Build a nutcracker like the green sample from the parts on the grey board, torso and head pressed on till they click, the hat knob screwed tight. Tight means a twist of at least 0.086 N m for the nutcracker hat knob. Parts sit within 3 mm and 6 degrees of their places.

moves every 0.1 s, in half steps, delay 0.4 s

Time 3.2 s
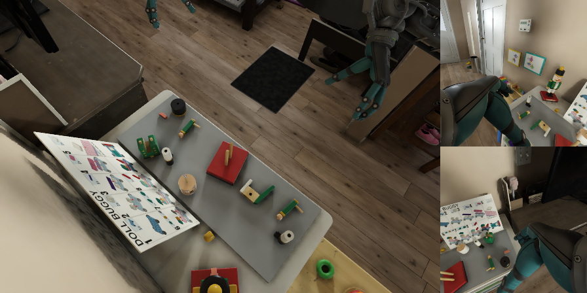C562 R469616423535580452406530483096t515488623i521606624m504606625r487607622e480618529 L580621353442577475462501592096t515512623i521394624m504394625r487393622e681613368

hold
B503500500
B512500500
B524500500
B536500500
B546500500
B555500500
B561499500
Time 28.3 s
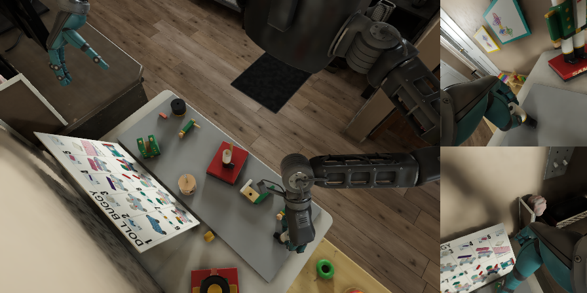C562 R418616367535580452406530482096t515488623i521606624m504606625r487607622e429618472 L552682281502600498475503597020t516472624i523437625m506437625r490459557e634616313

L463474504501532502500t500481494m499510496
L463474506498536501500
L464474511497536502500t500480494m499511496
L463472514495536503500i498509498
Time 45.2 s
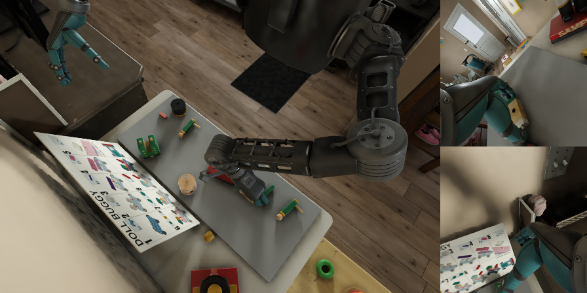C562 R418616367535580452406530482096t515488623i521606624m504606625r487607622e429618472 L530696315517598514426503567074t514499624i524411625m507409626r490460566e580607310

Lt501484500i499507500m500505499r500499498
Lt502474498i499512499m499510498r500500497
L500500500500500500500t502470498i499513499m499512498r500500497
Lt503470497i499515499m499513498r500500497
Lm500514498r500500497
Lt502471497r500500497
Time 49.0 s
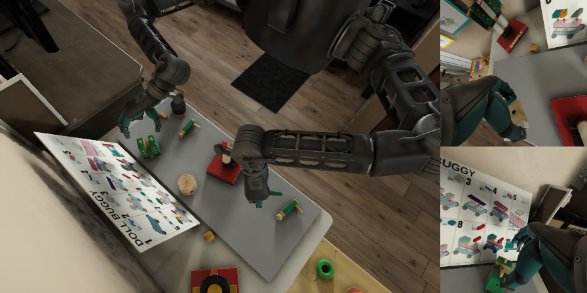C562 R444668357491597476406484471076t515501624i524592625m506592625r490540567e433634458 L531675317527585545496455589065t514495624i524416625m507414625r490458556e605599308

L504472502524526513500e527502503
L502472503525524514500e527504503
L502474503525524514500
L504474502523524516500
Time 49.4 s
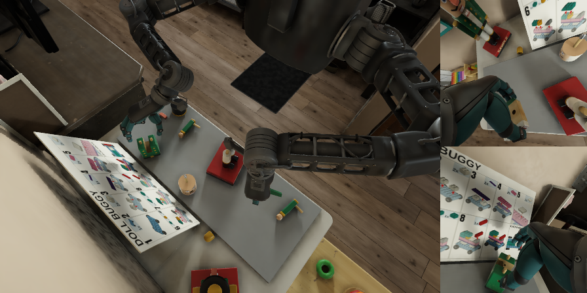C562 R444672356487597478406481470076t515501624i524592625m506592625r490540567e433635456 L532669318530579553517441579065t514495624i524416625m507414625r490458556e612600308

L504474502524522517500
L504476502526522516500
L502476503526522516500
L503476505525522519500
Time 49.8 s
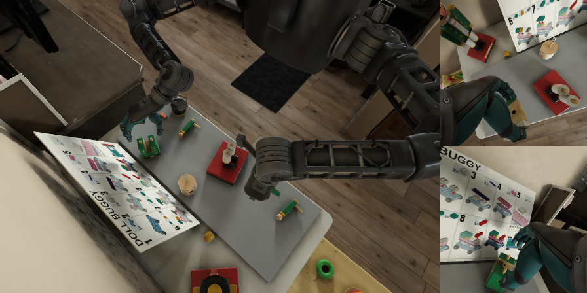C562 R444672356488597478406481470076t515501624i524592625m506592625r490540567e433635457 L533663319532573561538431562065t514495624i524416625m507414625r490458556e618601309

L505478504525520519500
L504478502525520519500
L502480503525518519500
L502480503525518519500
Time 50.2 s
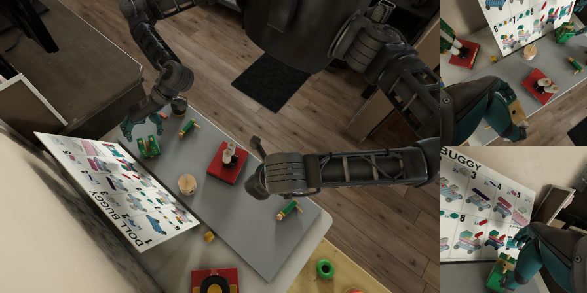C562 R444672356488597478406481470076t515501624i524592625m506592625r490540567e433635457 L534657320534565568555428542065t514495624i524416625m507414625r490458556e621603309

L504480502527518521500
L504482502527518521500e500506500
L502484503527516521500
L502482503525516522500
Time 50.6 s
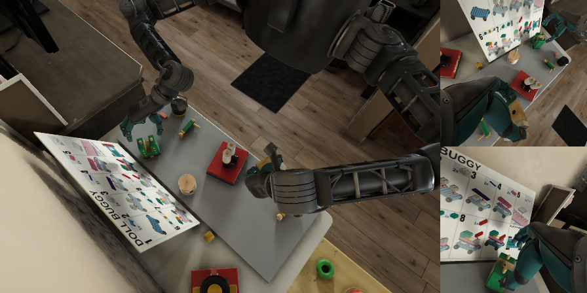C562 R444672356488597478406481470076t515501624i524592625m506592625r490540567e433635457 L534652321536557574570431519065t514495624i524416625m507414625r490458556e623606309

L502484503526514523500
L501486502528514522500
L501488502528514522500
L501488502526512523500
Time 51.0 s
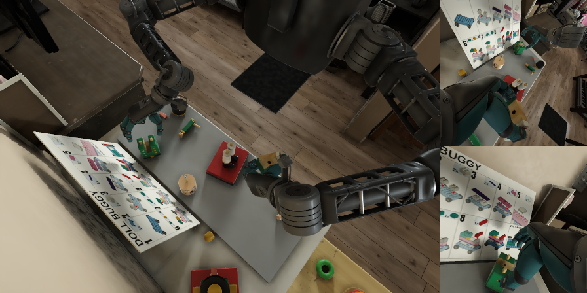C562 R444672356488597478406481470076t515501624i524592625m506592625r490540567e433635456 L535648322538548579581442497065t514495624i524416625m507414625r490458556e623608309

L504490502526510523500
L504492502526510523500t503471497m499513499r500499500
L501494502526510523500
L500494500525510522500
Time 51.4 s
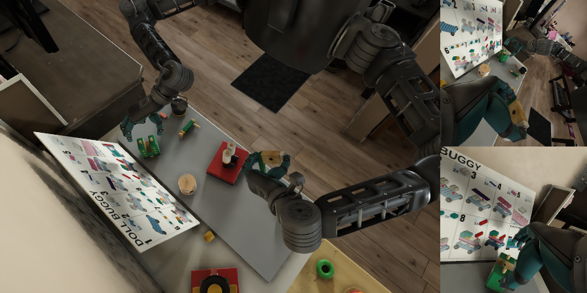C562 R444672356488597478406481470076t515501624i524592625m506592625r490540567e433635456 L536644322539539584588459478065t514495624i524416625m507414625r490458556e621612309

L500496500523508518500
L501496502519506516500e491530501
L501498502514504512500
L500500500511502509500e494524502
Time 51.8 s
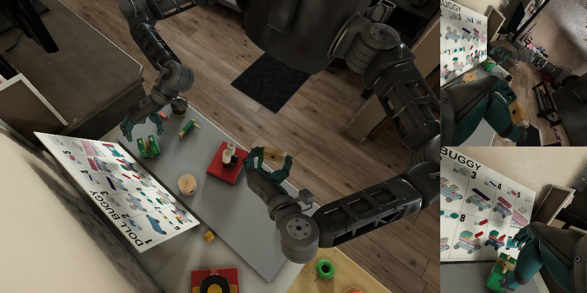C562 R444672356488597478406481470076t515501624i524592625m506592625r490540567e433635456 L536642323539530587592480466065t515495624i524416625m506414626r490457556e620617309

L500500500507502507500
L500500500
hold
hold
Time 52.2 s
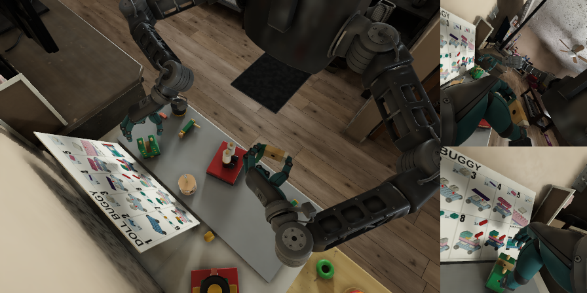C562 R444671356488597478406481470076t515501624i524592625m506592625r490540567e433635456 L536641323540522589591497460065t515495624i523416625m506414626r490457556e618623309

hold
Lt501471497m500513498
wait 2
R500514500
R499526498
R500534497
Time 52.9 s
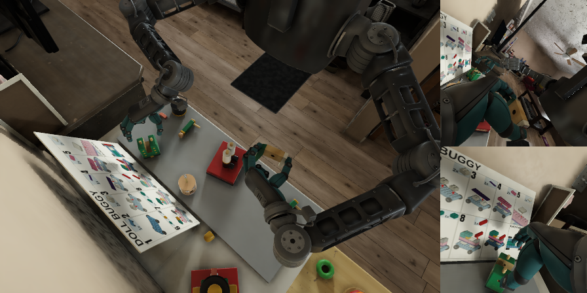C562 R444672356488597478406481470076t515501624i524592625m506592625r490540567e433635457 L536641323540521589591501459065t515495624i523416625m506414626r490457556e617625309

R499534496
R498532497
R498524497e500502500
R499518498
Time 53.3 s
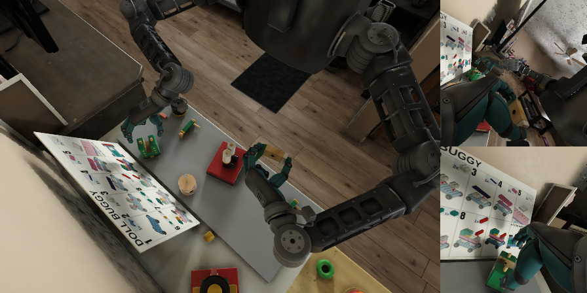C562 R444674356488597478406482470076t515501624i524592625m506592625r490540567e433636457 L536641323540521589591501459065t515495624i524416625m506414626r490457556e617625309

R499514498
hold
Lt500471497
Rt500507500i500496500m500495500
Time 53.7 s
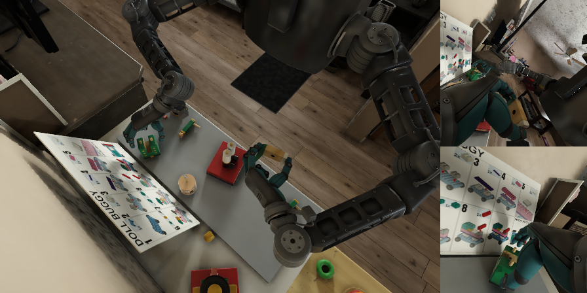C562 R444681356488597478406481470076t515501624i524592625m506592625r490540567e434638457 L536641323540521589591501459065t515495624i524416625m506414626r490457556e617625309

hold
Rt500507500i500495500m500495500
Rt500506500i500495500m500495500
Rt500505500i500495500m500495500
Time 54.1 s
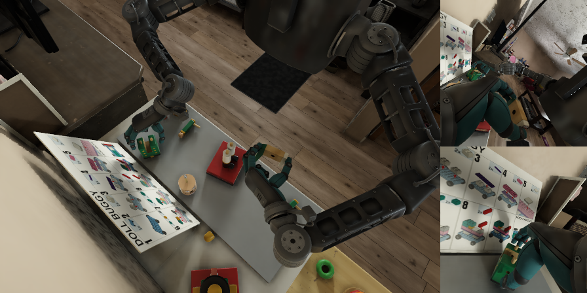C562 R444683355488597478406481470076t515501624i524592625m506592625r490540567e434639456 L536641323540521589591501459065t515495624i524416625m506414626r490457556e617625309

Rt500505500i500495500m500495500
Rt500500501i500500499m500499500
Rt501515499i499494500m500494499r500500498
Rt502530495i499486499m500487497r500500497
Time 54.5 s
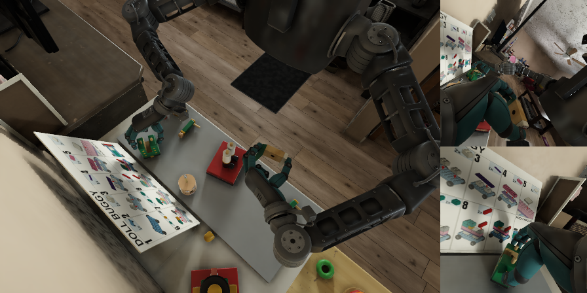C562 R444683355488597478406481470062t515509624i524586625m506586625r490540567e434639456 L536641323540521589591501459065t514495624i524416625m506414626r490457556e617625309

Rt503541489i499480498m500481495r500500497
Rt503539489m500481495r500500497
Rt504540488i498478496m499478494r500500497 Lt503471497
Rr500500497
Rr500500497
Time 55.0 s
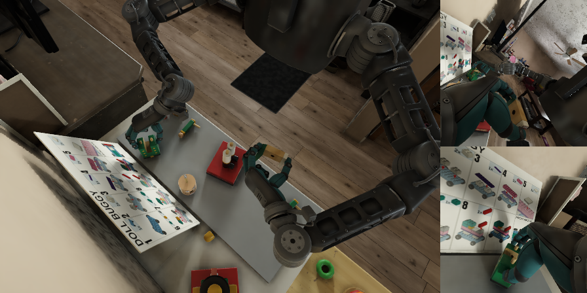C562 R444683355488597478406481470055t515513624i523583625m506583625r490540565e434639456 L536641323540521589591501459065t514495624i524416625m506414626r490457556e617625309

hold
R500498500500498500500i499478497r500501497
R506488498500494500500
R512476496500492500500
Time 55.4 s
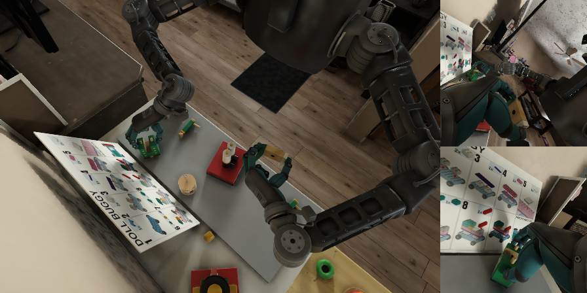C562 R444683355488597478406482470053t515514624i523583625m506582625r490540561e434639456 L536641323540521589591501459065t514495624i524416625m506414626r490457556e617625309

R522466497500488500500m500479495r500501499
R531458495500484500500
R546450492498482501500
R559444490497480502500r500501499
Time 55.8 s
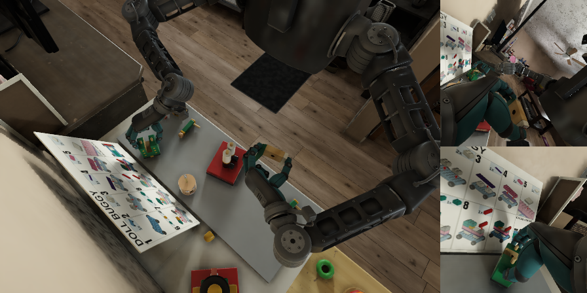C562 R444682355488597478407482468053t515514624i523583625m506582625r490541557e434638457 L536641323540521589591501459065t514495624i524416625m506414626r490457556e617625309

R571442490493478505500e500478476
R578442489492478506500
R582446489493478505500
R587450488495478503500
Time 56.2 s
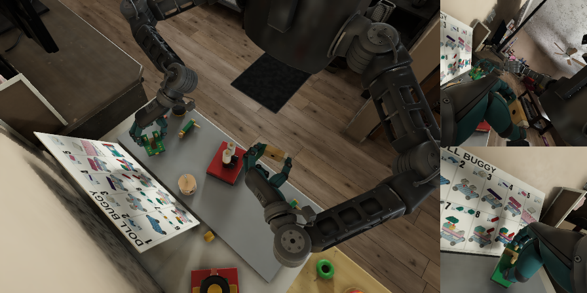C562 R451673354490597477411481459053t515514624i524583625m506582625r490542557e434636456 L536641323540521589591501459065t514495624i524416625m506414626r490457556e617625309

R589452487497478502500
R587454485498478501500e516482445
R589458484503478500500e518480441
R590462486506476498500e524482440
